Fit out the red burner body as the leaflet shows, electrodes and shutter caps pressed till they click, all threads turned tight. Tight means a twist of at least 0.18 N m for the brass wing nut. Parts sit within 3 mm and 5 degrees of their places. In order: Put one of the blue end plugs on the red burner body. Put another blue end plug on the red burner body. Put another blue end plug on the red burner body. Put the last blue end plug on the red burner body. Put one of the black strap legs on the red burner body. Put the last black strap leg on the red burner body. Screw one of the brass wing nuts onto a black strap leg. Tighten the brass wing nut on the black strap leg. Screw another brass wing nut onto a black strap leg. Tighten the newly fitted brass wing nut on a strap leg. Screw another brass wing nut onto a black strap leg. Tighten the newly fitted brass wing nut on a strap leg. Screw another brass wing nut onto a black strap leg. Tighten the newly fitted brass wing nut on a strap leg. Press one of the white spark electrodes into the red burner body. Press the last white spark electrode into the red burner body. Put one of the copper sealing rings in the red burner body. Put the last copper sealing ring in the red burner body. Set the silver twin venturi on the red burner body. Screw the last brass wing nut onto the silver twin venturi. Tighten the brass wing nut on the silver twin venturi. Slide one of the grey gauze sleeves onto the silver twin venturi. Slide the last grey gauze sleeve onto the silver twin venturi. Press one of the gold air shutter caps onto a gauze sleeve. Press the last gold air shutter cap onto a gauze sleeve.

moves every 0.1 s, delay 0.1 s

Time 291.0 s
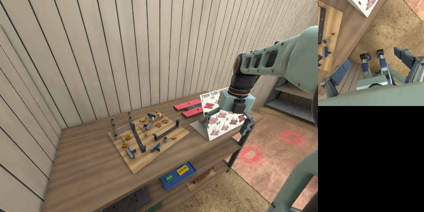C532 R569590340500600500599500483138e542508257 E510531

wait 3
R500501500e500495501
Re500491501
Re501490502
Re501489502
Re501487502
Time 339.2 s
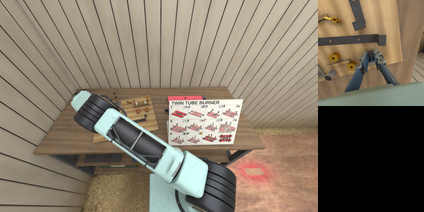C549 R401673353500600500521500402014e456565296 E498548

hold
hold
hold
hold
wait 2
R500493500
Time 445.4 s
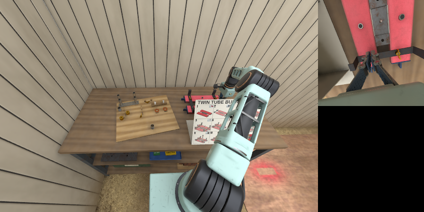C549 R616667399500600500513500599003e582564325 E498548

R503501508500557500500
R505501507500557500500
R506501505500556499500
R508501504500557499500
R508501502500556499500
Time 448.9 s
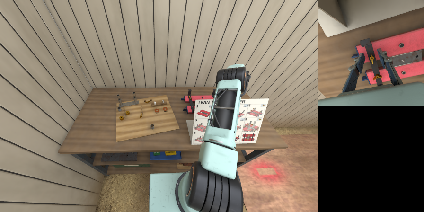C549 R621667395500600500401500484046e568564333 E498548

R504500506500450500500
R501499506500447500500
R499499506500446500500
R497499505500445500500
R497500503500447500500
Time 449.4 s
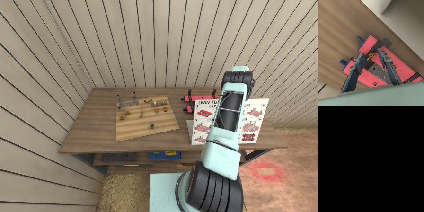C549 R622667398500600500451500413046e572566332 E498548

R498499502501447500500
R499499500500446500500
R500500500500445500500
R500501501500446501500
R500500500500447501500
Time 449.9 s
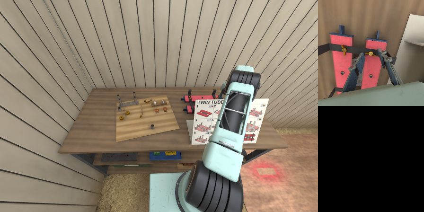C549 R621667398500600500550500413046e575565330 E498548

R500500500500446500500
R500500500500446500500
R499500500500446500500
R500501499500447500500
R500500500500447500500
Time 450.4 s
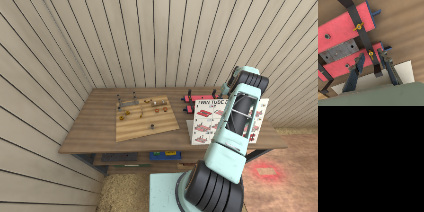C549 R621667398500600500600500508046e580565327 E498548

R500500500500446500500
R500500500500446500500
R500500500500447500500
R500500500500447500500
R499500500500453500500
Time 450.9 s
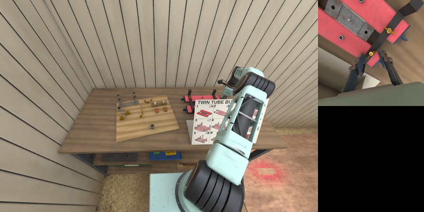C549 R621667399500600500544500590046e583566325 E498548

R500500500500462500500
R500500500500478500500
R500500500500493500460
R500500500500499500460
R500500500500501500460
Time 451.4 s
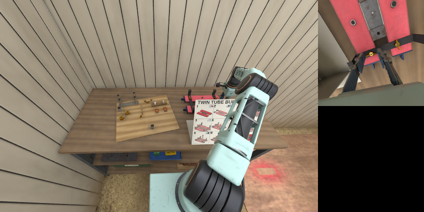C549 R621667399500600500509500600036e585566324 E498548

R500500500500501500464
hold
hold
R500500500500503500500
R500500500500516500500
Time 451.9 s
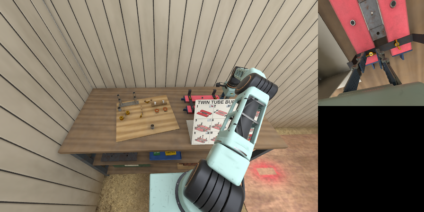C549 R621667399500600500511500599035e585566324 E498548

R500500500500531500500
R500500500500543500500
R500500499500551500500
R500500499500555500500
R500500499500555500500
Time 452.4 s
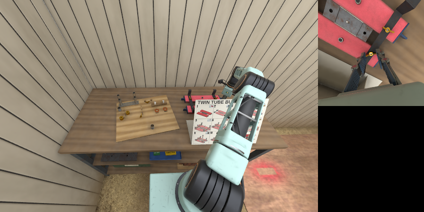C549 R621667399500600500580500560035e582566326 E498548

R500500499500555500500
R500500499499553500500
R500500499499554500500
R500500499500555500500
R500500499500554500500
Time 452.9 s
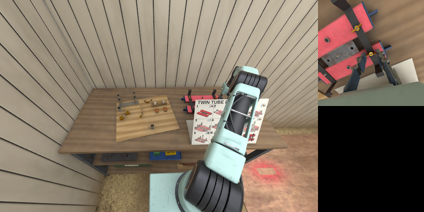C549 R621667399500600500596500471035e578565328 E498548

R500500499500554500500
R499500499500555500500
R499500499500555500500
R499500499500554500500
R499500499500554500500
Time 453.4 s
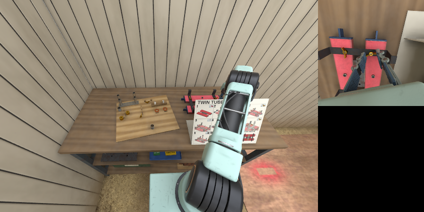C549 R621667398500600500514500401035e573565331 E498548

R499500499500555500500
R500500499500554500500
R500500500500554500500
R500500500500554500500
R500500500500554500500
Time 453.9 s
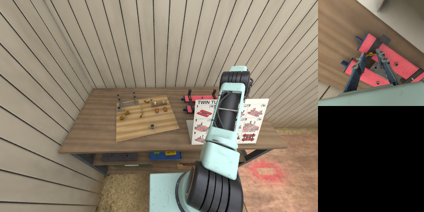C549 R621667398500600500422500438035e570567333 E498548

R500500500500555500500
R500500500500554500500
R500500500500552500500
R500500500500547500500
R500500500500539500500
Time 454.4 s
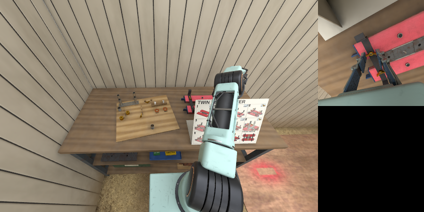C549 R621667398500600500403500524035e567568335 E498548

R500500500500523500500
hold
R501500500500501500500
hold
hold
R500500500500500500511
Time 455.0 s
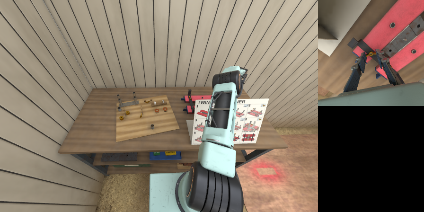C549 R621667398500600500414500550035e566569335 E498548

hold
hold
hold
R500500500500497500500
R500500500500484500500
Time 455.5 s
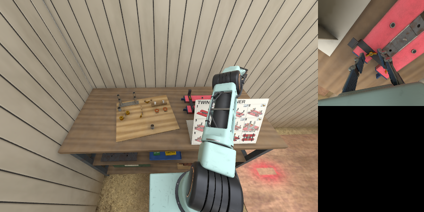C549 R621667398500600500414500550046e566569335 E498548

R500500500500469500500
R500500500500456500500
R500500500500449500500
R500500500500446500500
R500500500500446500500
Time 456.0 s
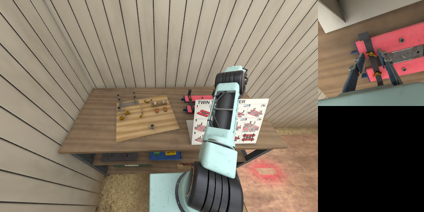C549 R621667398500600500401500490046e568568334 E498548

R500500500500446500500
R500500500500446500500
R500500500500445500500
R500500500500446500500
R500500500500447500500
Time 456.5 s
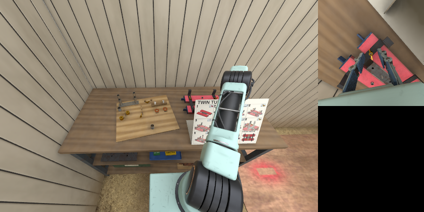C549 R621667398500600500468501405046e572565332 E498548

R500500500499446500500
R500500500499445500500
R500500500500446501500
R500500500500447501500
R500500500500446500500
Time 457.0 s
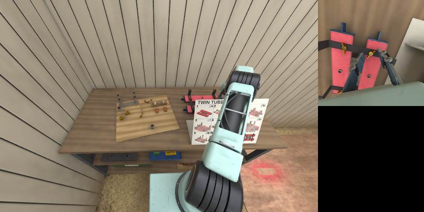C549 R621667398500600500557500418046e576565330 E498548

R500500500500446500500
R500500500500446500500
R500500500500446500500
R500501500500446500500
R499500500500446500500
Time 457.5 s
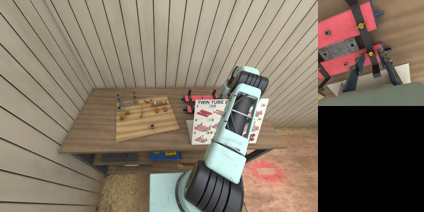C549 R621667399500600500599500517046e580565327 E498548

R500500500500448500500
R500500500500453500500
R500500500500462500500
R500500500500477500500
R500500500500492500460
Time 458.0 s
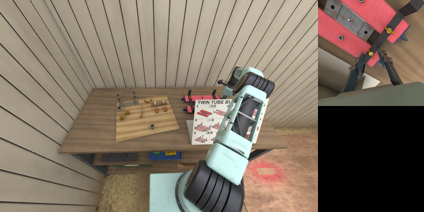C549 R621667399500600500556500583046e583566325 E498548

R500500500500500500460
R500500500500501500460
R500500500500500500461
hold
hold
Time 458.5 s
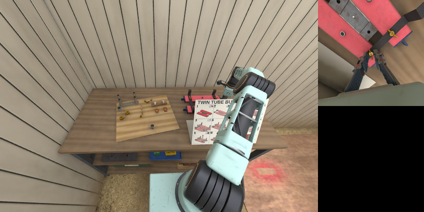C549 R621667399500600500550500586013e583566325 E498548

hold
hold
R500500500500503500500
R500500500500516500500
R500500500500532500500
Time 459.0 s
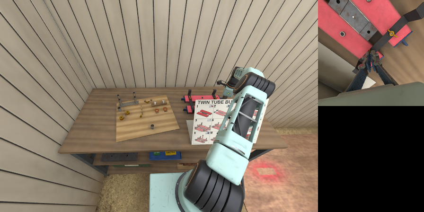C549 R621667399500600500554500584003e583566325 E498548

R500500500500544500500
R500500500500550500500
R500500500500553500500
R500500500500554500500
R500500500500555500500
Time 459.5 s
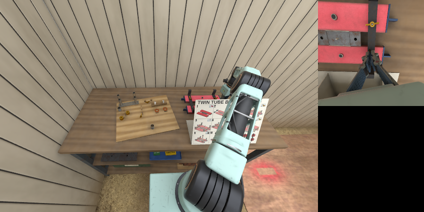C549 R621667399500600500598500521003e580566327 E498548

R500500500500554500500
R500500500500554500500
R500500500500553500500
R500500500500553500500
R500500500500553500500
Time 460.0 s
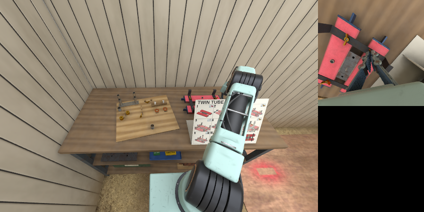C549 R621667399500600500568500426003e576566330 E498548

R500500500500554500500
R500500500500554500500
R500500500500554500500
R500500500500554500500
R500500500500553500500
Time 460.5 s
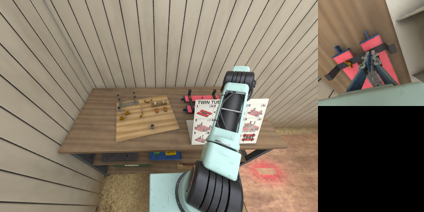C549 R621667398500600500462500407003e571566332 E498548

R500500500500554500500
R500500500500554500500
R500500500500554500500
R500500500500554500500
R500500500500553500500
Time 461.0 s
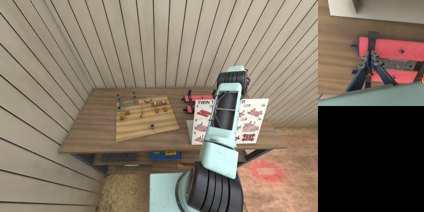C549 R621667398500600500401500484003e568568334 E498548

R500500500500548500500
R500500500499539500500
R500500500499523500500
hold
hold
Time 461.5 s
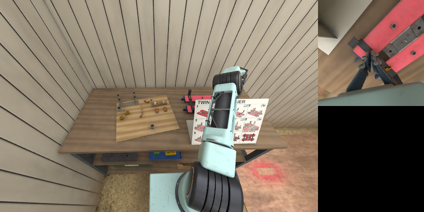C549 R621667398500600500413500549003e566570335 E498548

hold
R500500500500500500540
hold
hold
hold
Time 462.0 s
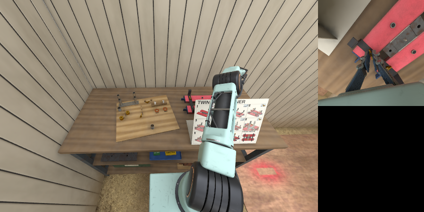C549 R621667399500600500413500549023e566570335 E498548

hold
hold
hold
hold
R500500500500491500500
R500500499500476500500
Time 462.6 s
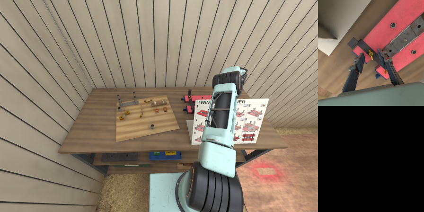C549 R621667398500600500413500549046e566570335 E498548

R501500499500462500500
R501500500500452500500
R500499501500447500500
R500499500500446500500
R500500500500446500500
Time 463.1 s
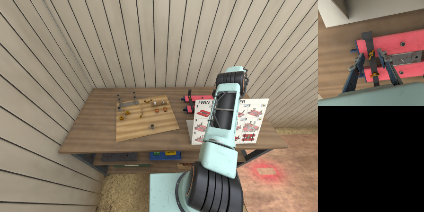C549 R621667398500600500402500478046e568568334 E498548

R500500500500446500500
R500500500500446500500
R500500500500446500500
R500500500500446500500
R500500500500446500500
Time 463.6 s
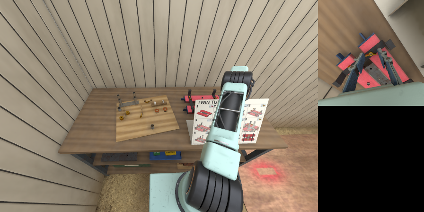C549 R621667398501600500479500402046e573566331 E498548

R500500500500446500500
R500500500499447501500
R500500500499446501500
R500501500500446500500
R500500500500447500500
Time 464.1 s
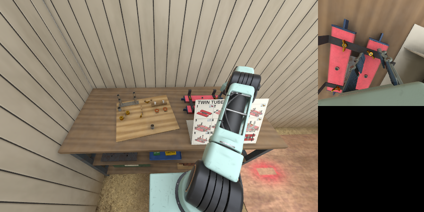C549 R621667398500600500573500432046e577566329 E498548

R500499500500446500500
R500500500500445500500
R500500500500445500500
R500500500500446500500
R500501500500446500500
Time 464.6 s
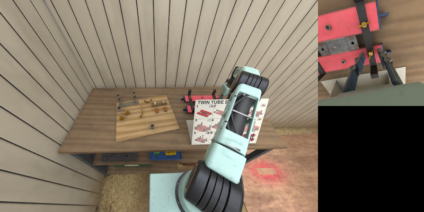C549 R621667399500600500596500528046e581566327 E498548

R500500500500450500500
R499500500500457500500
R500500500500469500500
R500500500500486500500
R500500500500497500460
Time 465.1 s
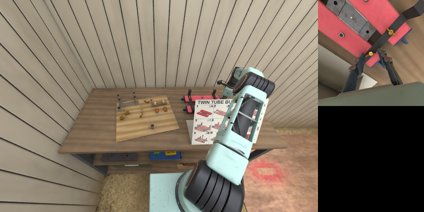C549 R621667399500600500551500586046e583566325 E498548

R500500500500500500460
R500500500500501500460
R500500500500501500462
hold
hold
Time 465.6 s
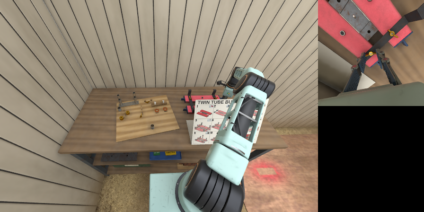C549 R621667398500600500549500587035e583566325 E498548

R500500500500509500500
R500500500500524500500
R500500500500538500500
R500500500500548500500
R500500500500553500500
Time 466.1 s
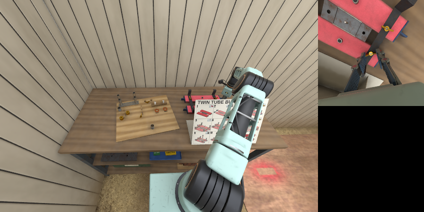C549 R621667398500600500575500566035e582566326 E498548

R500500500500555500500
R500500500500554500500
R501500500500554500500
R501500500500555500500
R501500500500554500500
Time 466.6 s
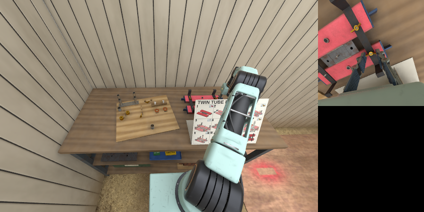C549 R621667398500600500595500469035e578565328 E498548

R501500500500554500500
R501500500500554500500
R501500500500555500500
R501500500500554500500
R501500500500554499500
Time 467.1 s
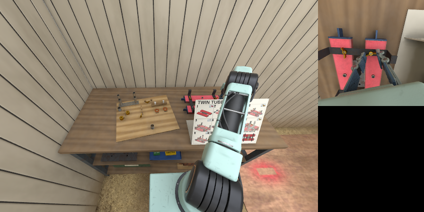C549 R621667398500600500512500401035e573566331 E498548

R502500500500554499500
R502500499500555499500
R502500499500554499500
R501500499500554500500
R501500499500554500500
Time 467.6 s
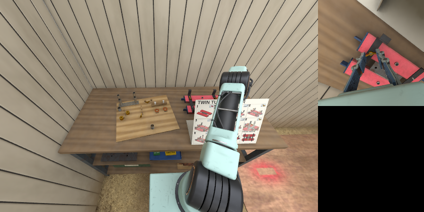C549 R621667399500600500427500432035e570567333 E498548

R501500499499551500500
R501500499499544500500
R501500499499531500500
R501500499500516500500
hold
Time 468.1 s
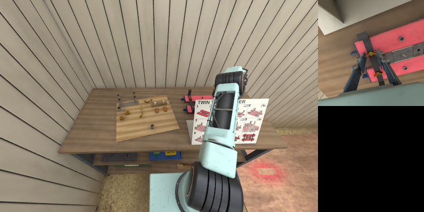C549 R621667398500600500401500511035e567569335 E498548

hold
R501500500499501499511
hold
hold
hold
